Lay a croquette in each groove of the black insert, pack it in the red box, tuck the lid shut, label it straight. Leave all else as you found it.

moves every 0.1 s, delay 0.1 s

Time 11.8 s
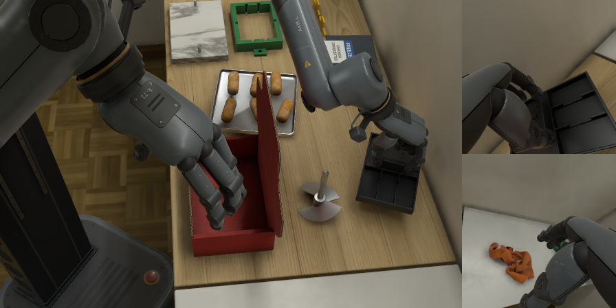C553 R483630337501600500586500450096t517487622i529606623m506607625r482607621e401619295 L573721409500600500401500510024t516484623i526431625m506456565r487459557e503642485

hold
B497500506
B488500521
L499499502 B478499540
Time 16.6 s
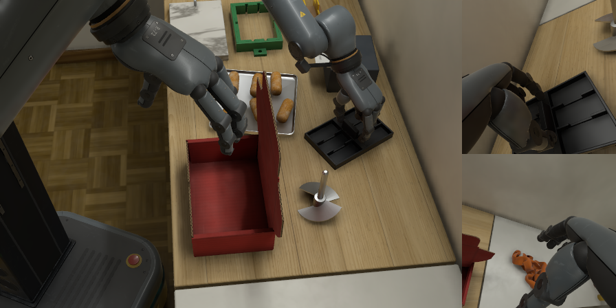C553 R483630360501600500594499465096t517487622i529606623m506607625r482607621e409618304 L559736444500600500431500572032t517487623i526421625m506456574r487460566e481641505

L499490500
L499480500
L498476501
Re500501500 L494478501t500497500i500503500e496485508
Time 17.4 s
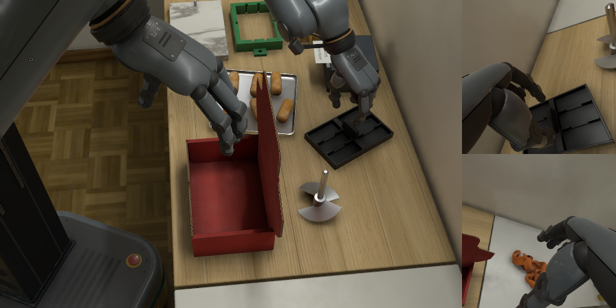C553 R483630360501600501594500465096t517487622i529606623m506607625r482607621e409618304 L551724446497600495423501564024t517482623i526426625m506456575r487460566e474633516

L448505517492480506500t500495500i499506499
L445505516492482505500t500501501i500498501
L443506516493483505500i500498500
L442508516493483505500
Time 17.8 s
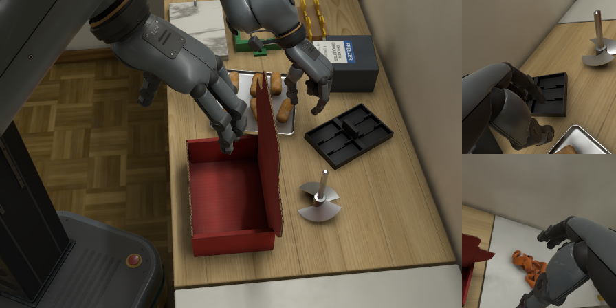C553 R483630360501600500594500465096t517487622i529606623m506607625r482607621e409619305 L527726452493598483408500540022t517480624i526427625m506456575r487460566e458634531

L442508516493483505500
L443508516492482506500
L449507515492482506500
L457506513493484505500
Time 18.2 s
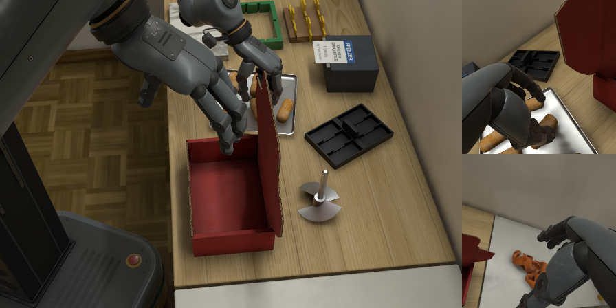C553 R483630360501600500594500465096t517487622i529606623m506607625r482607621e409619305 L506728458492596472402497517024t517481624i526426625m506456575r487460566e448630537

L468504509494488504500
L478503506496491503500
L489502503498495502500
hold
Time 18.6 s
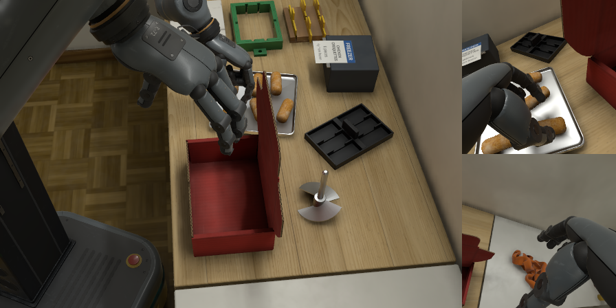C553 R483630360501600500594500465096t517487622i529606623m506607625r482607621e409619305 L493730461493593463400493500024t517481624i526426625m506456575r487460566e443624538

hold
hold
L501512502
L501523503500501500500t500496499i500502500
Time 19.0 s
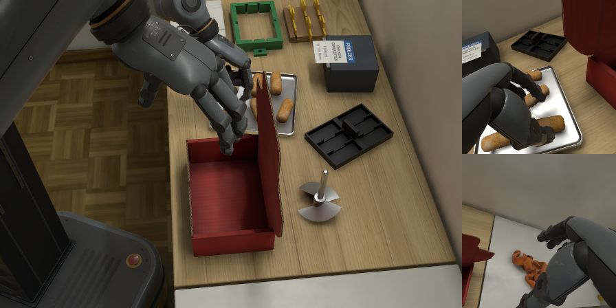C553 R483630360501600500594499465096t517487622i529606623m506607625r482607621e409619305 L493732461493593463400492500024t517481624i526426625m506456575r487460566e443626538

L501524503t500491499i499508500
L501518502t500487500i499511500
L500513500i499511500
L500508499t500501500i500501500
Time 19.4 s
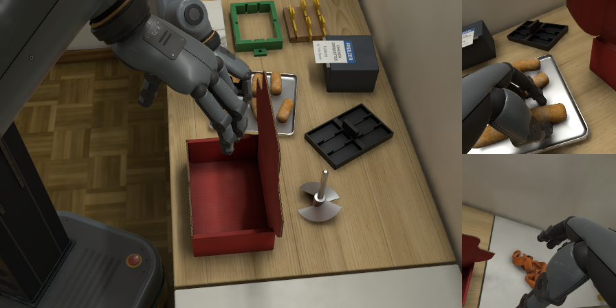C553 R483630360501600500594499465096t517487622i529606623m506607625r482607621e409619305 L493740462492593463400492501011t516473624i525433625m506456575r487460566e444634539

Lt501498498i500504498m500500499r500500499
L500503500t501494497i499507497m500500497r500500497
Lt501492498i499509497
L500502500m500500497r500500497
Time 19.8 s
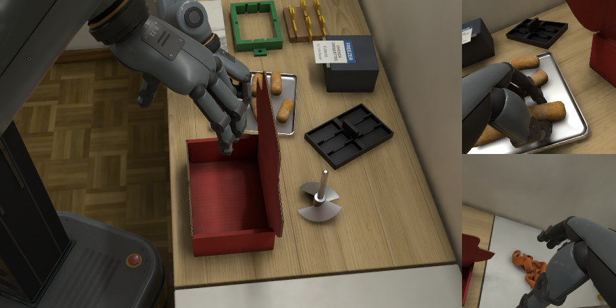C553 R483630360501600500594499465096t517487622i529606623m506607625r482607621e409619305 L493741462492593463400492501010t517473623i525435624m506456572r487460564e444634539

Lm500500497r500500497
Lm500500497
Lm500500497r500500497
Lt500492498m500500497r500500497
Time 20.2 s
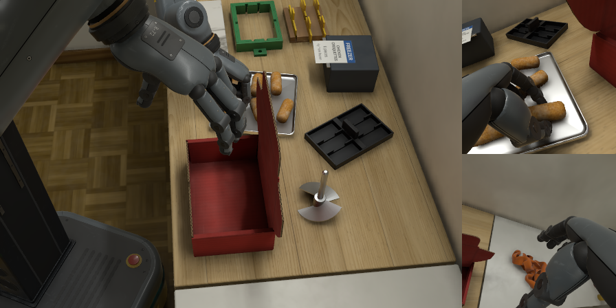C553 R483630360501600500594499465096t517487622i529606623m506607625r482607621e409619305 L493741462492593463400492501010t517472623i525436624m506456569r487460561e444634539

L500500500
L500491500m500500497r500499498
L501480499
L502473498500500500500
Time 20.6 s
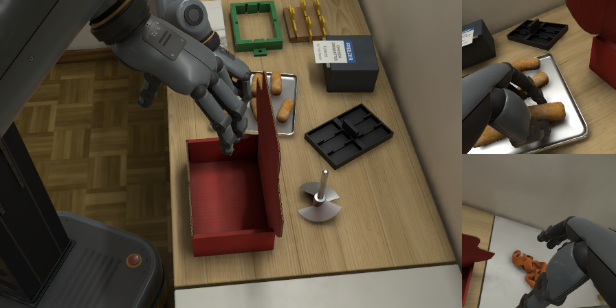C553 R483630360501600500594500465096t517487622i529606623m506607625r482607621e409619305 L493738462492593463400492501009t516472623i525436624m506456566r487459558e444633539

L504472497t502495499i500504499m500499498r500499499
L511478495501504499500t502498500i500501500m500499499
L521487491502509499500m500500501r500499501
L538494485503515499500i500502500r500500502
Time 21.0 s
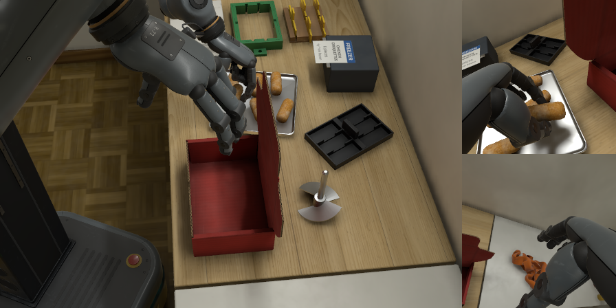C553 R483630360501600500594499465096t517487622i529606623m506607625r482607621e409619305 L498727460491593465401493507011t517472623i525434624m506455564r487458558e444624538

L551498479504520498500t501497500i500504500m500501502e525525492
L557499475505523497500i500504499m500500502e535523484
Re500500500 L557498474505523496500t501495499i500505499m500500501e541515476
L555498475504521497500t501494498i500505498m500499499r500500499
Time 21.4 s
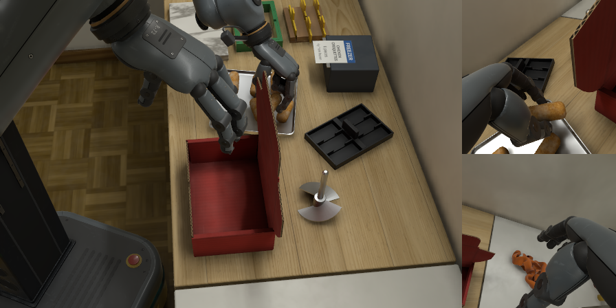C553 R483630360501600500594499465096t517487622i529606623m506607625r482607621e409618304 L522728450484596475408495538011t517473623i525435625m506456567r487458559e458634531

L553497476504520497500t501492498i500507498r500500498
L549496477504518497500t501492498i499508498m500499498r500499498
L545496480504516497500t501492498m500500498r500499498
L535497484503513497500i499509498
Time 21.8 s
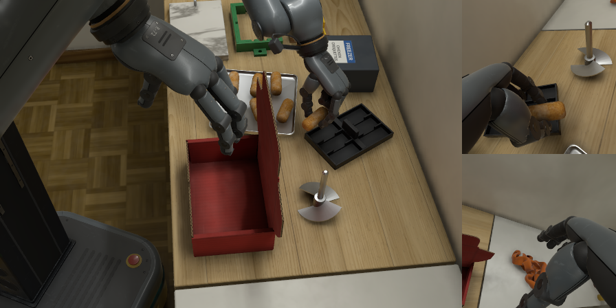C553 R483630360501600500594499465096t517487622i529606623m506607625r482607621e409618304 L544727441482597485421495561010t516472623i525435624m506455565r486457557e475634515

L524498488502510498500t501491498
L512499495501506499500
L504499499
Lt502494499i499506498
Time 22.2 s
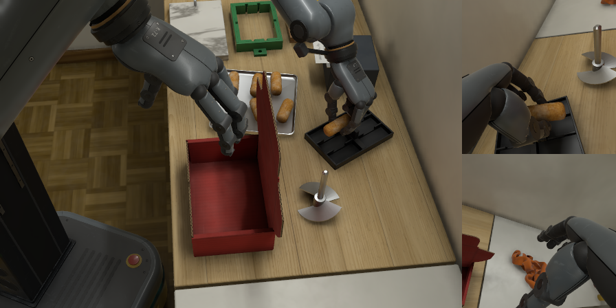C553 R483630360501600500594499465096t517487622i529606623m506607625r482607621e409618304 L551727438482598488428495569009t516471623i525436625m506455564r486457557e479638509

Lt503497500i500503499
L499501500m500500502r500501502
L500509502500499499500
L500520504500498499500t501496499m500501503r500501503
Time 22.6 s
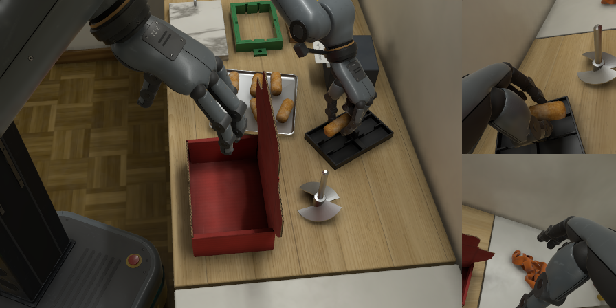C553 R483630360501600500594499465096t517487622i529606623m506607625r482607621e409618304 L551727438483598488427496569010t517472623i525435625m506455565r487458557e479638509

L500524503500497499500
L500521501t500497499i500503499m500500501
L500515500500499500500t500499500i500501500r500500499
L500511500t500501500i500499500m500499499
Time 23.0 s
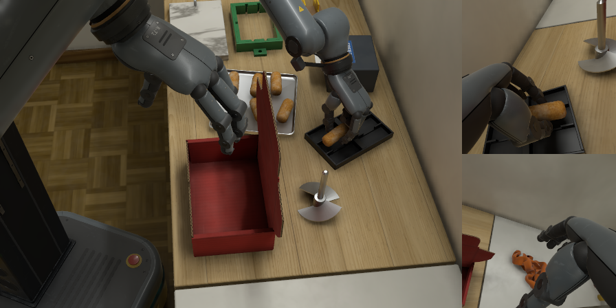C553 R483630360501600500594500465096t517487622i529606623m506607625r482607621e409618304 L551737439484598488425496566011t517472623i525435625m506456567r487458560e479643508

L500505500i500499500
Lt500502500i500498500
hold
hold
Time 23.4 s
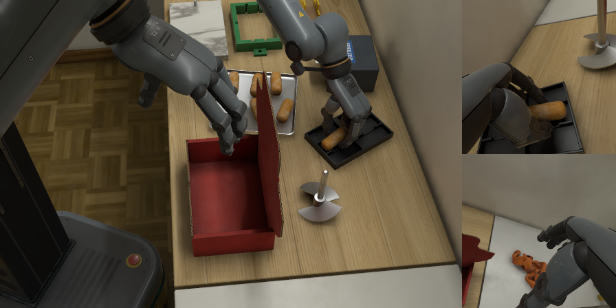C553 R483630360501600500594499465096t517487622i529606623m506607625r482607621e409618304 L551739439484598488425496566014t517474623i525432625m506455566r487458559e479644507

Lm500500501r500500501
L500499500t500502500i500499500m500501504r500501504
L500491500m500500505r500501505e499490502
L499481500i500498500m500500506r500501505
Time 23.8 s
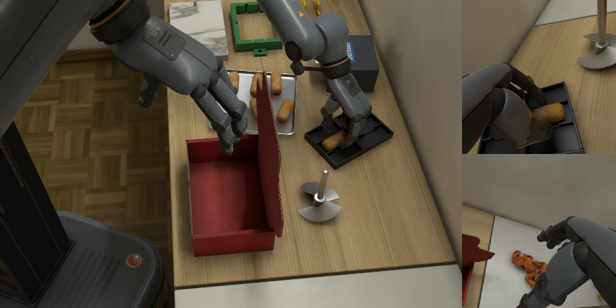C553 R483630360501600500594500465096t517487622i529606623m506607625r482607621e409618304 L551737439484598488425496566015t517476623i525432625m506456569r487459562e479642507

L498476501i500499500m500500505r500500504
L495477503500499500500t500503500i500498500r500500503
L492482507500496500500t500505500i500495500
L487489511500493500500m500500501
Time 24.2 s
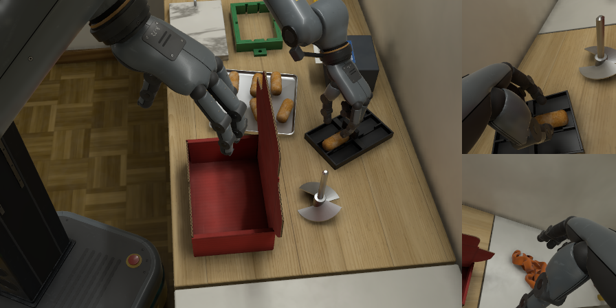C553 R483630360501600500594500465096t517487622i529606623m506607625r482607621e409618304 L549728441485598488423496564019t517478623i526429625m506456574r487459566e477636512

L477496519500488500500r500500501
L466502527500484501500e470499536
L459504532499481501500
L455503536499479500500
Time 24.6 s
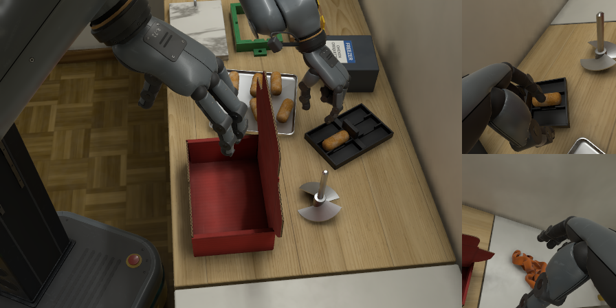C553 R483630360501600501594500465096t517487622i529606623m506607625r482607621e409618304 L535727451487598485411496545024t517481623i526426625m506456575r487459567e465634526

L453503537499478500500
L452504537500477500500
L452504536500478500500
L453504537499479500500
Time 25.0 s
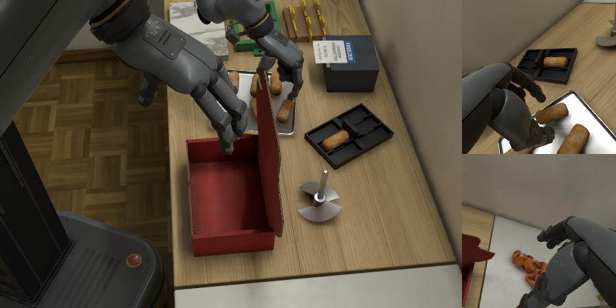C553 R483630360501600500594500465096t517487622i529606623m506607625r482607621e409618304 L515728467494598481401496514024t517481623i526426625m506456575r487459567e448627536

L456505535499480501500
L461504531500482501500
L468503525500485501500
L477502518500490501500
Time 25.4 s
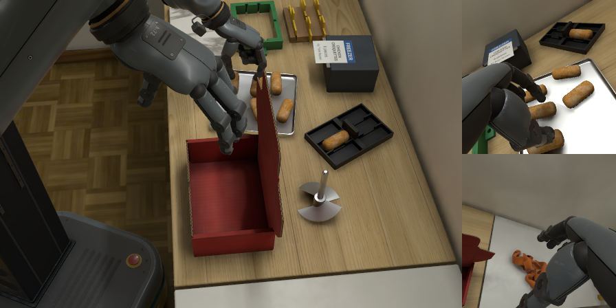C553 R483630360501600500594500465096t517487622i529606623m506607625r482607621e409618304 L498729480499598479401496487024t517481623i526426625m506456575r487459567e440616537

L487502511500494501500
L495501505
hold
L500500500500500500500
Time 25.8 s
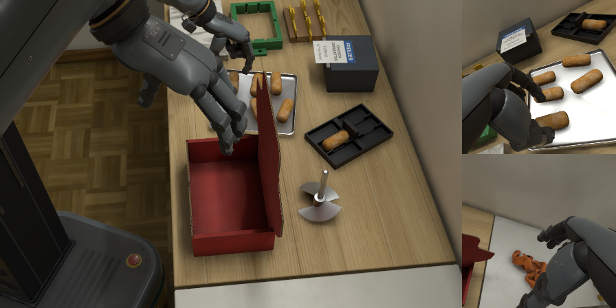C553 R483630360501600500594500465096t517487622i529606623m506607625r482607621e409618304 L494730483499598479402495481024t517481623i526426625m506456575r487459567e439613537

hold
hold
L501510501
L503519502500501500500t500497500i500503500
L503521502t500492500i499508500
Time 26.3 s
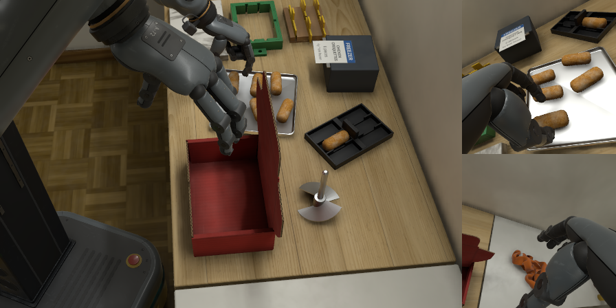C553 R483630360501600500594499465096t517487622i529606623m506607625r482607621e409618304 L495734483499598479402496482023t517481623i526426625m506456575r487459567e441618537

L502517501t500488500i499512500
L500512500t500489500i499512500
L500507500t500501500i500502499
L499504500t501497499i500505498m500500499r500500499
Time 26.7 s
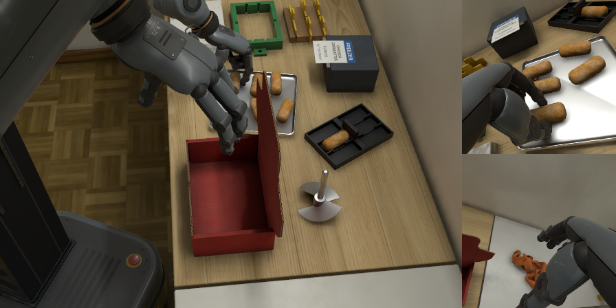C553 R483630360501600500594499465096t517487622i529606623m506607625r482607621e409618304 L495739483500598479402496482011t516473624i525435626m506456575r487459567e442623538

L499504500t501492498i499508497m500500497r500500497
Lt501490498i499509498
Li499509498m500500497r500500497
Lm500500497r500500497
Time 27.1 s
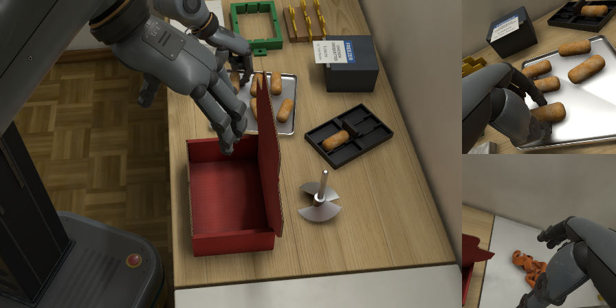C553 R483630360501600500594499465096t517487622i529606623m506607625r482607621e409618304 L495739483500598479402496482010t516472623i525436624m506456572r487459564e442623538

Lm500500497r500500497
Lm500500497r500500497
hold
Lm500500497r500500497
hold
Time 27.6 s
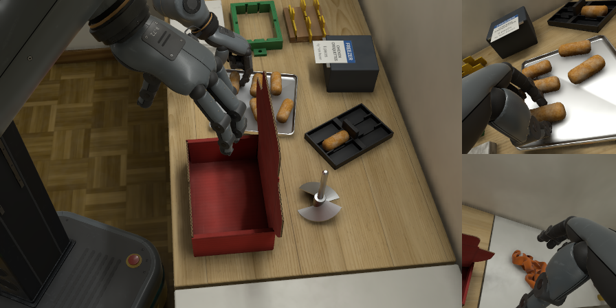C553 R483630360501600500594499465096t517487622i529606623m506607625r482607621e409618304 L495739483500598479402496482010t516472623i525436625m506456568r487459560e442623538

L500500500
L499491500m500500497r500499498
L500480500
L502472498t502489497i499510497m500499498
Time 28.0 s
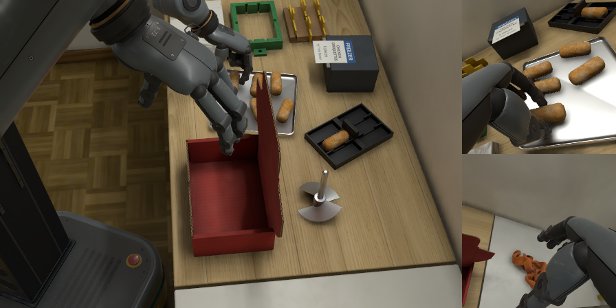C553 R483630360501600500594500465096t517487622i529606623m506607625r482607621e409618304 L495737483499598479402495482010t516472623i525436625m506456565r487459557e442622538

L504472495500501500500r500498499
L511479489501505501500
L520488483501510502500
L534495472502516504500
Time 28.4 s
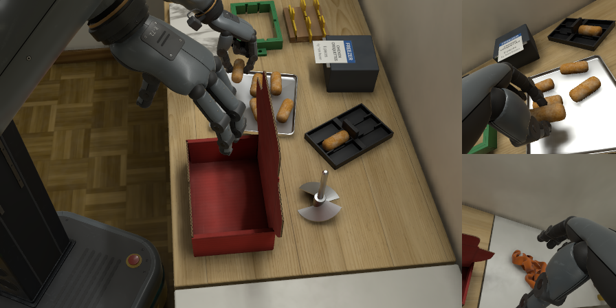C553 R483630360501600500594499465096t517487622i529606623m506607625r482607621e409618304 L500726479496598480401494490010t516472623i525436625m506455564r486457556e440614537

L546498463503520504500
L549499458503521504500e532541494
L549499456503522505500e540537484
L549498456503522505500
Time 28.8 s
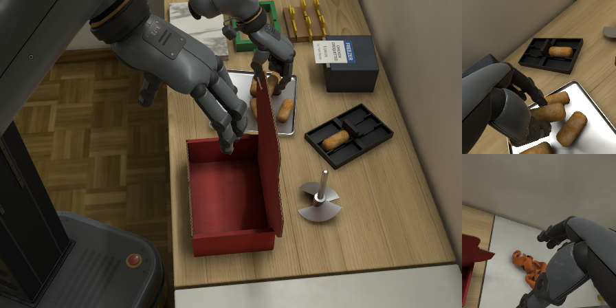C553 R483630360501600500594499465096t517487622i529606623m506607625r482607621e409618304 L518726464486598486402488516010t516472623i525436625m506455564r486457556e449627536

L548499457503522504500
L548499456502522504500
L547499457502522504500
L543499460502521503500t503490498
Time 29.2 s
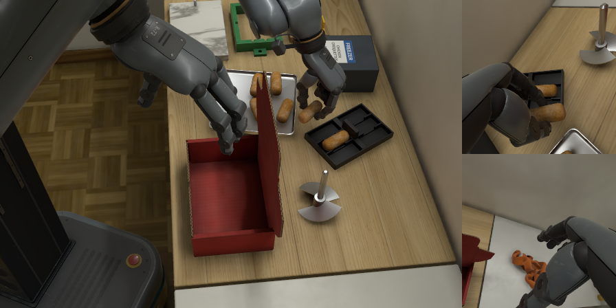C553 R483630360501600500594499465096t517487622i529606623m506607625r482607621e409618304 L542726443475597497416480550010t516472623i525436625m506455564r486457556e473642516

L537499466502518502500
L528499474502513502500
L519499483501508501500
L509500493501504500500
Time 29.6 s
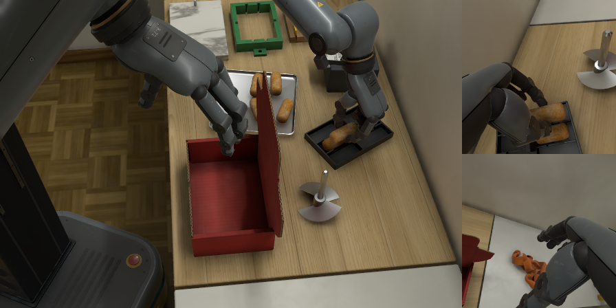C553 R483630360501600500594499465096t517487622i529606623m506607625r482607621e409618304 L554726432471596505429475565010t516472623i525436625m506455564r486457556e482647500

L503499499
L500500501500500499500
L500500501
L500502501
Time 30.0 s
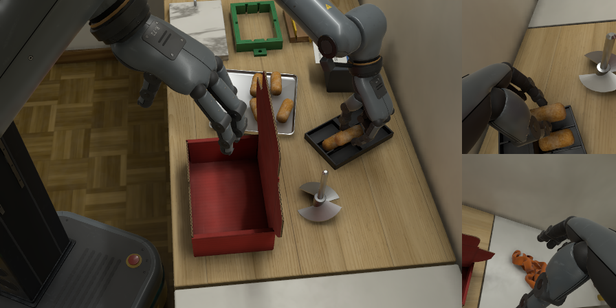C553 R483630360501600500594499465096t517487622i529606623m506607625r482607621e409619304 L556726431471596506430475567010t516472623i525436625m506455564r486457556e484648496

L501512501500499500500
L501522501500497500500e501507494
L501524501500496500500
L501520501500497500500t502492498i499507498
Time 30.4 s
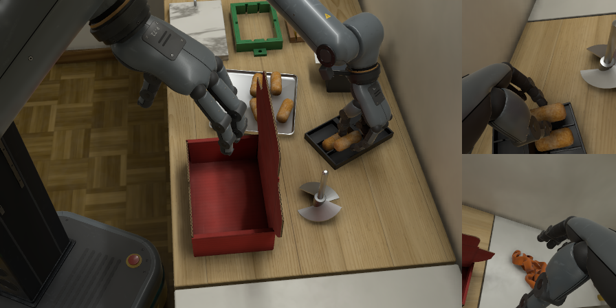C553 R483630360501600500594500465096t517487622i529606623m506607625r482607621e409618304 L556733431471596505428475564010t516472623i525436625m506455564r486457556e484651494

L500515501t501497499i500503499
L500509500t500501500i500499500
Lt500501500i500499500
L499503501t500501500i500497500
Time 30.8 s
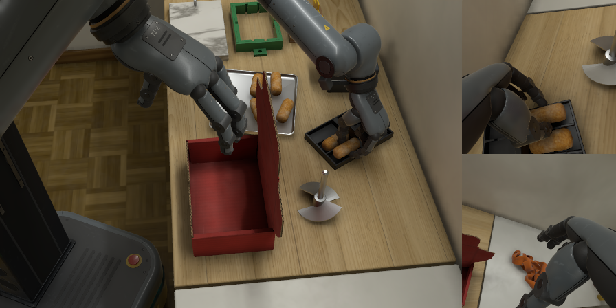C553 R483630360501600500594499465096t517487622i529606623m506607625r482607621e409618304 L556737431471596504427475564012t516475623i525436624m506455564r486457556e484653493

Lt500501500i500496501
hold
L499502500t501502500i501495501
L499494500i501493501
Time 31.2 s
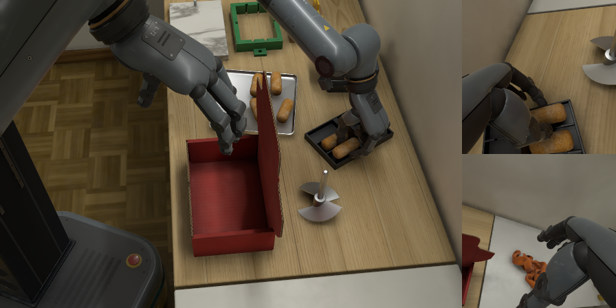C553 R483630360501600500594499465096t517487622i529606623m506607625r482607621e409618304 L556737431471596504427475564014t516476623i525436624m506455564r486457556e484653493

L499483501500500500500
L499473501500499499500t500505500i501492500m500501504r500501503
L497470502501498498500i500495500m500501507r500503506
L488480511502496496500t500504500m500502507r500502507
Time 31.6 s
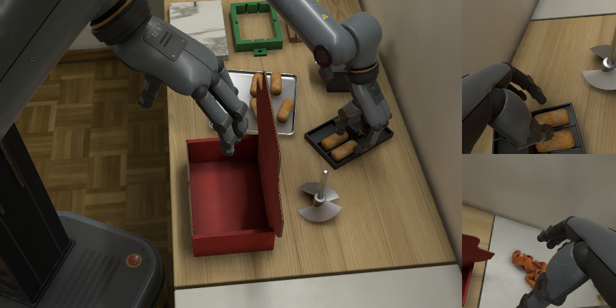C553 R483630360501600500594500465096t517487622i529606623m506607625r482607621e409618304 L556728432473596504425476562022t516480623i526427625m506456567r487458559e483648498

L476494522503494495500m500500507r500502507e485483537
L465504533502495497500e477483544
L459505539m500500503r500500503e472483544
L456506541m500500502e471482540
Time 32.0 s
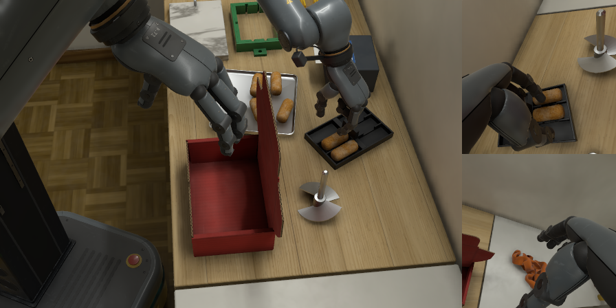C553 R483630360501600501594500465096t517487622i529606623m506607625r482607621e409619304 L544727442478597505421479557024t516481623i526426625m506456573r487460565e477643511

L457506540500500500500r500500501
L464505534502496497500
L472503526504491494500
L482503514506486490500
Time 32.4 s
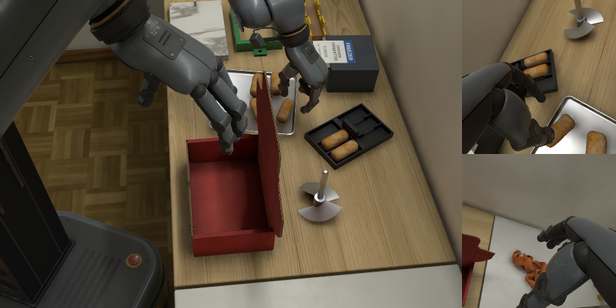C553 R483630360501600500594500465096t517487622i529606623m506607625r482607621e409619305 L527728458481598506417481553024t516481623i526426625m506456575r487460566e464635527

L492502505508481485500
L498501500508480484500
L500500498507482485500
L500499498505486488500
